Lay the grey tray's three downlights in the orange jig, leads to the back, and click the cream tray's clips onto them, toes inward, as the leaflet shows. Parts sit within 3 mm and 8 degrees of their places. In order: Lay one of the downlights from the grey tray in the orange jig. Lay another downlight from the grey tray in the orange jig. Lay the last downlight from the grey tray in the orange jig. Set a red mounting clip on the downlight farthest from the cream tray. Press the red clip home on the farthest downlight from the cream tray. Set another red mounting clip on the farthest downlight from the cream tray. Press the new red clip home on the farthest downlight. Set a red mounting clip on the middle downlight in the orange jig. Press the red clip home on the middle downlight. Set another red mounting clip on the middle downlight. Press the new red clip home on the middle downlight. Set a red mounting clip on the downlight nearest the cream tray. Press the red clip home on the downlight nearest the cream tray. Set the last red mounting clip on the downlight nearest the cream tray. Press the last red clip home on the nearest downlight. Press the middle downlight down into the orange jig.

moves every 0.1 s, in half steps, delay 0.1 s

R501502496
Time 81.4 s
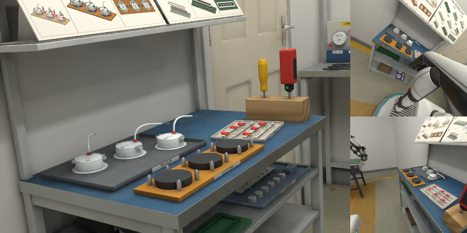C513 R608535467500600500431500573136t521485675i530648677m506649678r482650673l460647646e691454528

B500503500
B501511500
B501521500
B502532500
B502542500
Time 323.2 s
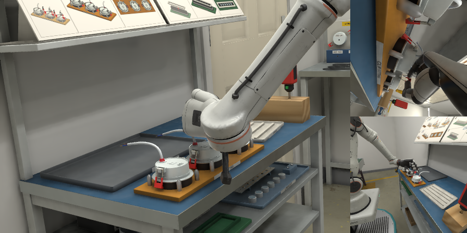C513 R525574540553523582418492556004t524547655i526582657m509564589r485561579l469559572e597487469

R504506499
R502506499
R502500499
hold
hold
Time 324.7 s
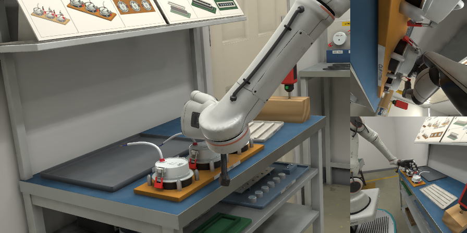C513 R524575540553523582418492556006t524546655i526583656m509564589r485561579l469559572e596488469

Rt500495500i499506500m500499503r500499502l500499502
Rt500498500m500499508
Rt501500500m500499508r500497508l501497507
Rm499500509r500498505l501498504
Rt501499500i500502500m499499507r501496506l501498507
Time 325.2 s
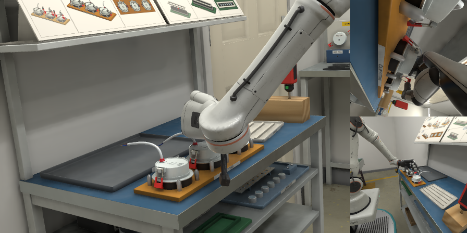C513 R524575540553523582418492556012t524543655i525590657m509563598r486558586l469556578e596488469

R504498501495500504500m500498506r501498505l501499506
R504498501488500508500m500500503
R504498501479500513500m500500502r500500503
R504498501472498518500r499501502l500500501
R504496501469498521500m500500501r499501502
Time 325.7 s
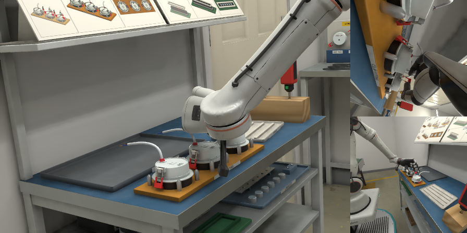C513 R525576540551535578418492557014t525541655i525592657m509562604r486556592l470555584e601486469

R504496501467498522500m500500501
R505498503467498522500
R506498504468498524500
R506498504468498524500
R507498502469498521500
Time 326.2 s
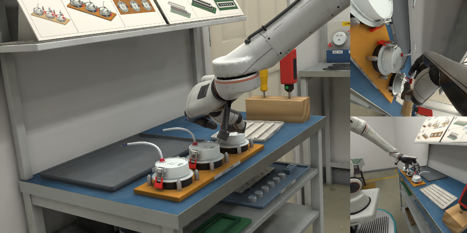C513 R525577540540566564419493558014t525541655i525592657m509561605r486557593l469555584e618483470

R508498504469498521500
R508498504468498524500
R508500506468498524500
R508502506470498523500
R506502506470498523500
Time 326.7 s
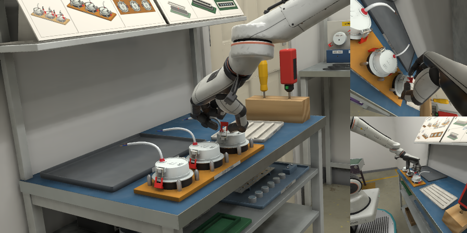C513 R525578540524587542419495558014t525541655i525592657m509561605r486557593l469555584e632483467

R508502506470498523500
R508502506469498521500
R508502506473498520500
R506502506478498516500
R506502504485500511500
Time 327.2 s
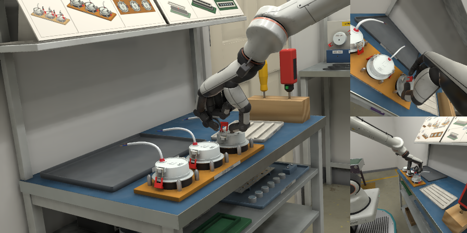C513 R525580540506598517419495558014t525541655i525592657m509561605r486557593l469555584e637484462

R504502501492500507500
hold
hold
R501502497
R501500497
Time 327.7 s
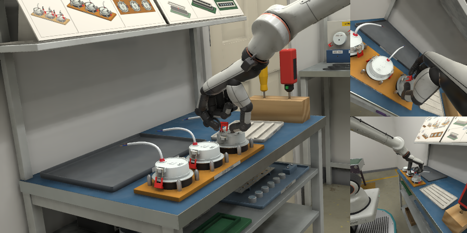C513 R525580540502599511419495558014t525541655i525592657m509561605r486557593l469555584e637485460

R503492497500498500500
R504486499500496500500
R504490499
R504498499500498500500
hold
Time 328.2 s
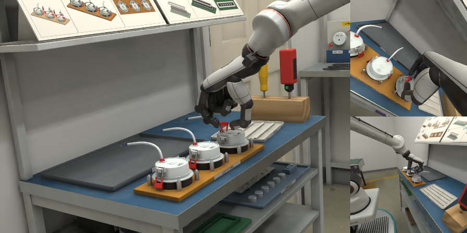C513 R525578540502599511418495557014t525541655i525592657m509561605r486557593l469555584e638485460

Rt500503500i500497500
Rt500505500i501495500
Ri501495500
Ri500495500
Rt500502500i500495500
